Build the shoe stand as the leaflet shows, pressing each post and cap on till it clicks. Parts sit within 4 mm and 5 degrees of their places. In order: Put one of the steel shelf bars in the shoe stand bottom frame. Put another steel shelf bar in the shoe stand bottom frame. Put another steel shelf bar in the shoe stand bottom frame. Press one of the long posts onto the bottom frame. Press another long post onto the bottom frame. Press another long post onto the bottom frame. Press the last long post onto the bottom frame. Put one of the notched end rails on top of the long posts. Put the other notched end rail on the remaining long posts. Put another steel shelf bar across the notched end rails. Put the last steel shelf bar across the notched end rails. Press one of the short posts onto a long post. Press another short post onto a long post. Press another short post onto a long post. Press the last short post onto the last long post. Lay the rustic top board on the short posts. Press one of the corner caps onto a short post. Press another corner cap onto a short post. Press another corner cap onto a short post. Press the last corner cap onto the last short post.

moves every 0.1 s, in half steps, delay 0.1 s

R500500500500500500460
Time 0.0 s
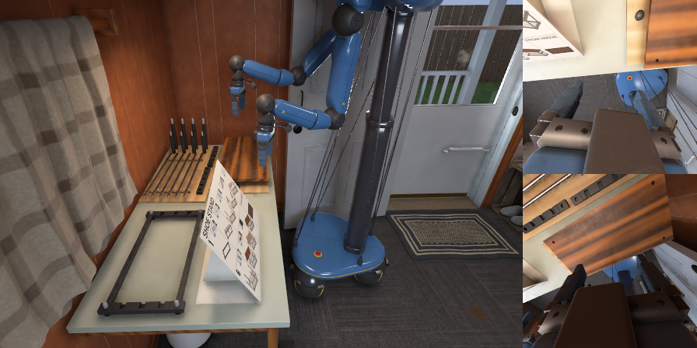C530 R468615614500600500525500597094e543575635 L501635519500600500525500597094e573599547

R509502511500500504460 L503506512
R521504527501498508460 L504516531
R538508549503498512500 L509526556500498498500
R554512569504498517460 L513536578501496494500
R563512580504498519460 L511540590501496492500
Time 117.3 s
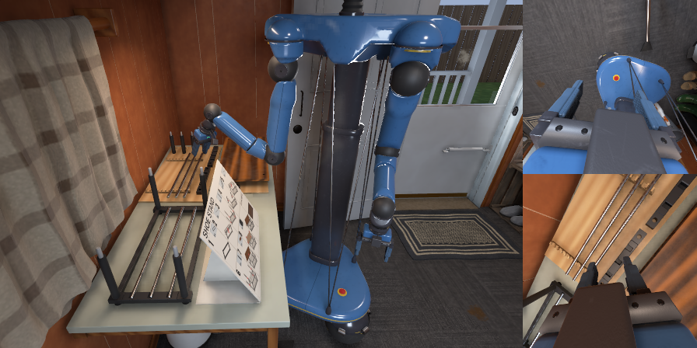C530 R423648565463591519571514569049e510638539 L603707456500600500406500533094e628629530

R506530583502536492500
R506530583504536493500
R506530581504536495500
R507532579502536494500
R509532579502536492500
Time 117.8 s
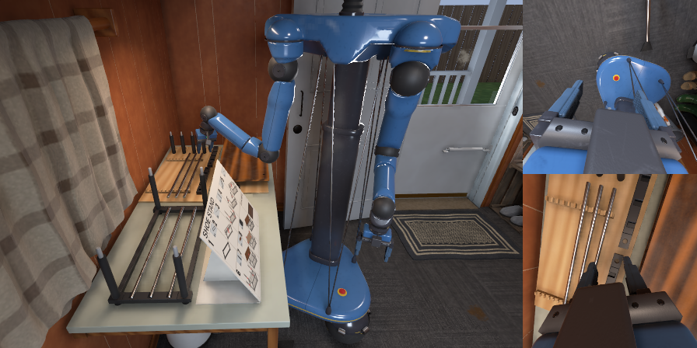C530 R424657588478593531591508540049e504637543 L603707456500600500406500533094e628629530

R512532576502536492500
R513532572502534494500
R512530568502532494500
R509522550502524494500
R506514531503514497500
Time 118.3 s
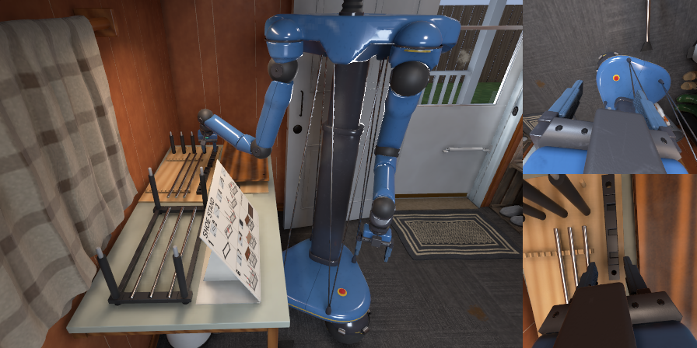C530 R427666609496593536600502507049e496635550 L603707456500600500406500533094e628629530

R504508516502508499500
R502502507
hold
hold
hold
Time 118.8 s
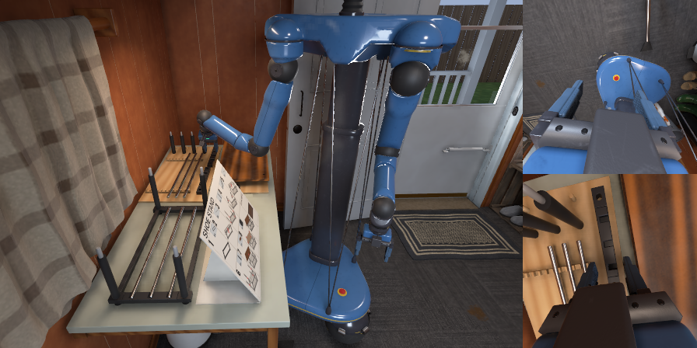C530 R428669614500593538600500500049e494634552 L603707456500600500406500533094e628629530

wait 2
R498518506
R496538513
R498548516499502502500
R500546516
R502540515
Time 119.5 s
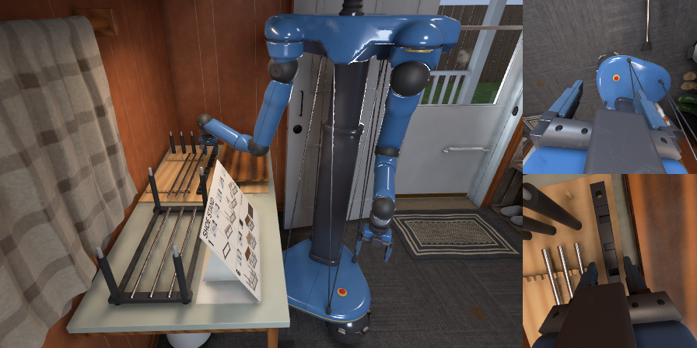C530 R427676616500593537600500499049e494634553 L603707456500600500406500533094e628629530

R501530513
R500516506
R499504502
hold
R500500500500500500460
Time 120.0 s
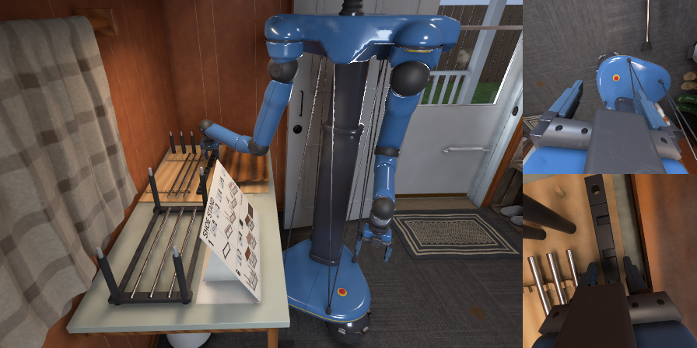C530 R427683619500593537600501499049e494634553 L603707456500600500406500533094e628629530

R500500500500500500460
R500498500500500500460
R500498500500500500461
hold
hold
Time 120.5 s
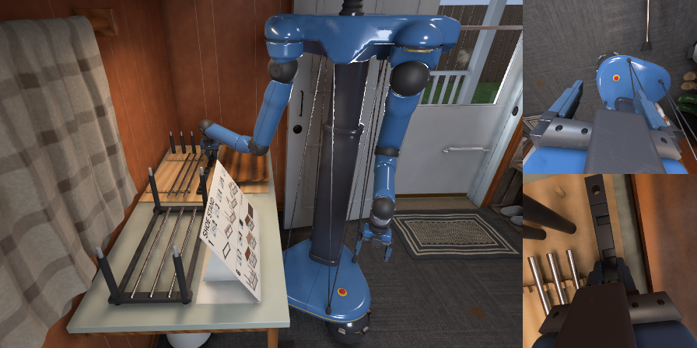C530 R427683619500593537600500499027e494634553 L603707456500600500406500533094e628629530

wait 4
R500478500
R500458494499500502500
R495446472496500507500
R489442445494502515500
R483446420492502523500
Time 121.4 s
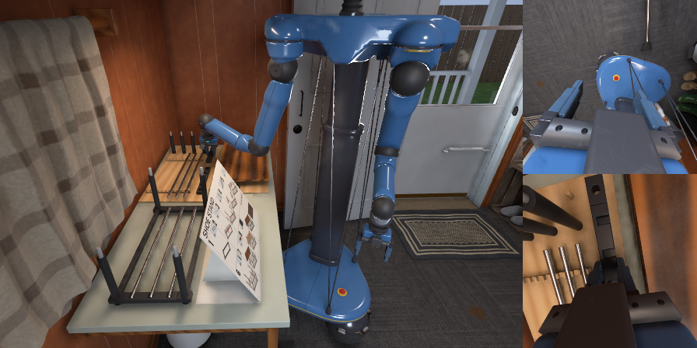C530 R426673615496593535600505499027e495634553 L603707456500600500406500533094e628629530

R481454405488502528500
R480454401487504530500
R478454400487504530500
R479456398487502530500
R481456399488500528500
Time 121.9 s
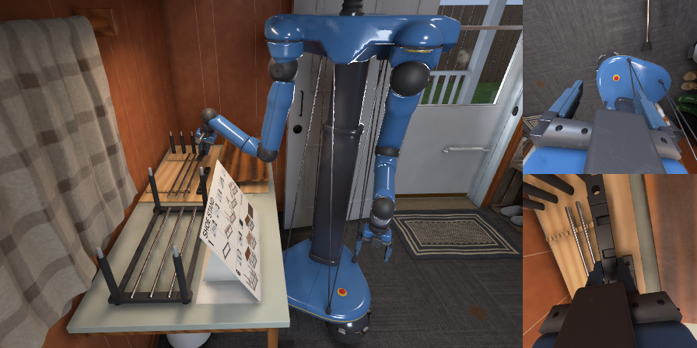C530 R421660588472592526595531494027e504637544 L603707456500600500406500533094e628629530

R483458398491498524500
R486460396494494521500
R489462397497490518500
R492466396498488514500
R494468395501486511500
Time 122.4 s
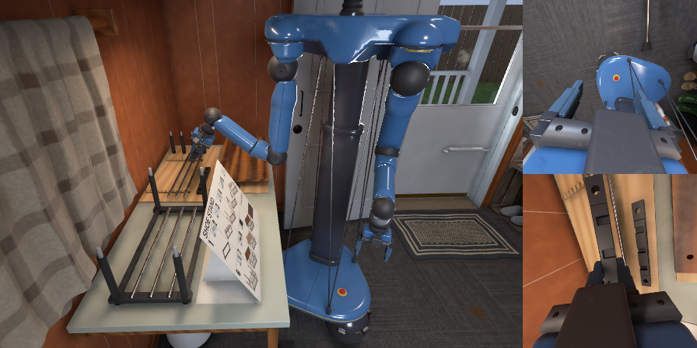C530 R418649560452586519587549496027e513638539 L603707456500600500406500533094e628629530

R496470395504482509500
R498470396506480508500
R501472394507480506500
R501474392507478504500
R503474393510476503500
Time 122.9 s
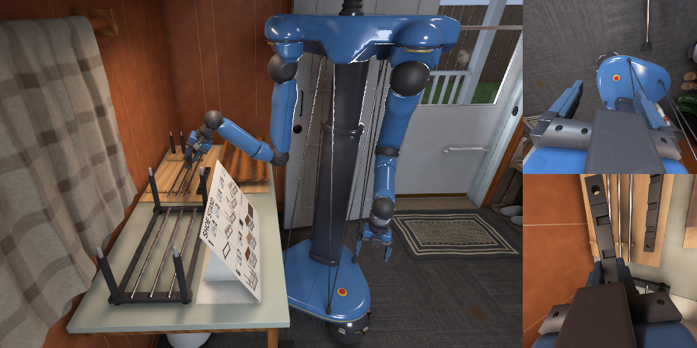C530 R418640530443581514582555514027e515638537 L603707456500600500406500533094e628629530

R505476393512476501500
R505476393513476499500
R505476393513474499500
R505478393515472498500
R507480394517472499500
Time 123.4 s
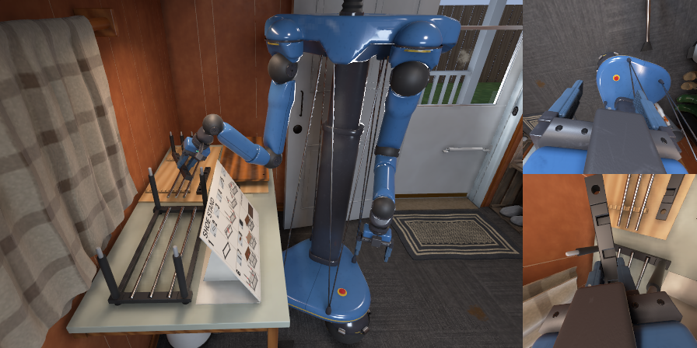C530 R420634500440579510576552539027e507637531 L603707456500600500406500533094e628629530

R509480394517472499500
R511480395515470498500
R511480395516470496500
R509480394518470497500
R509482394518472497500
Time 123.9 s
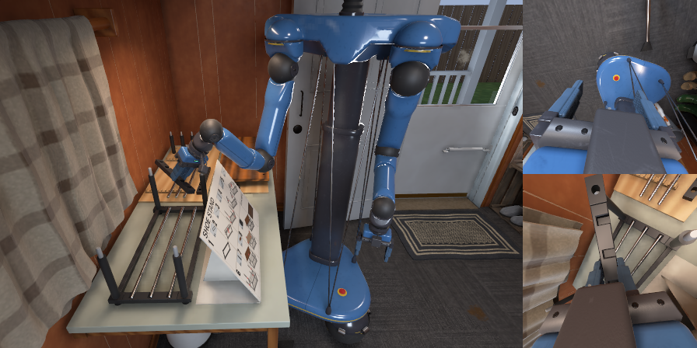C530 R422628471440580506562542567027e498633516 L603707456500600500406500533094e628629530

R509482393516470496500
R507482394516470496500
R507482394516470496500
R507482394516470496500
R505484393514470496500
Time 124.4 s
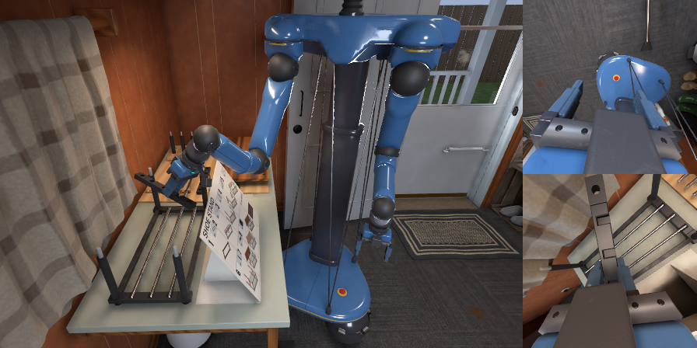C530 R425624441441581503541526587027e493624497 L603707456500600500406500533094e628629530

R503484393514468496500
R503486393514468494500
R499488394513470491500
R491494398514472487500
R484502402513474483500
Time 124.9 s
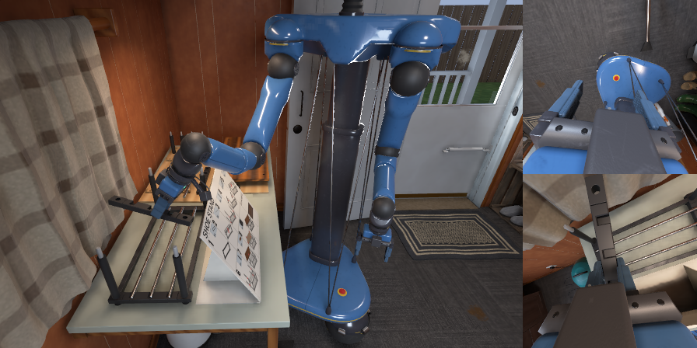C530 R426620411447585499515511598027e488609478 L603707456500600500406500533094e628629530

R479508419510478480500
R476512437508482479500
R480518459504488485500
R491524481500494492500
R495524495
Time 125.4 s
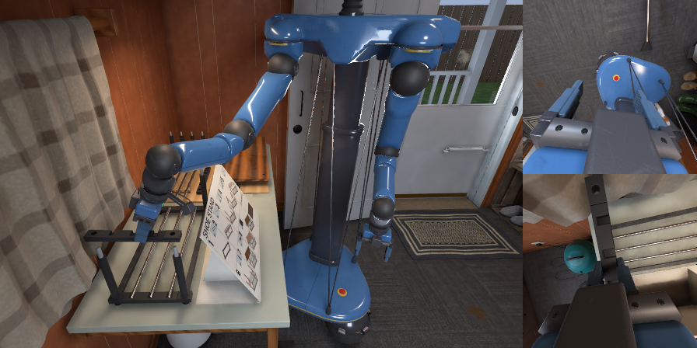C530 R421624392462592499499500600027e480584463 L603707456500600500406500533094e628629530

R496514499
R498506499500500500500
R500502500
hold
hold
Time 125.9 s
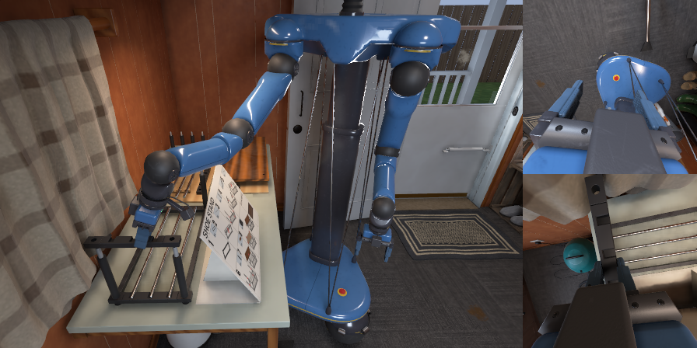C530 R421627392462593499498500600027e479582463 L603707456500600500406500533094e628629530

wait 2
R500500500
R502506499
R507512498501500498500
R506514500
R502512501
R500516500
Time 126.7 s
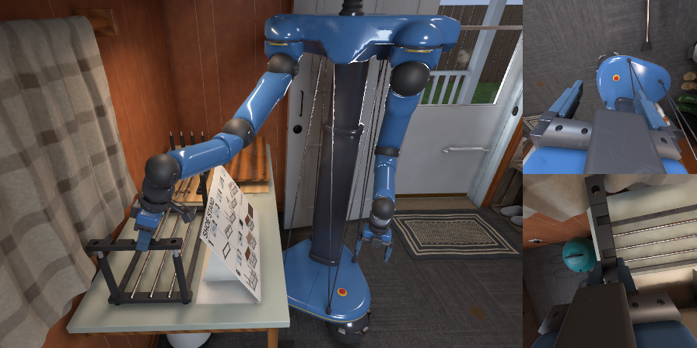C530 R422630392463593499498500600027e480582463 L603707456500600500406500533094e628629530

R500520500
R500520500
R501522502
R500520500
R500518500
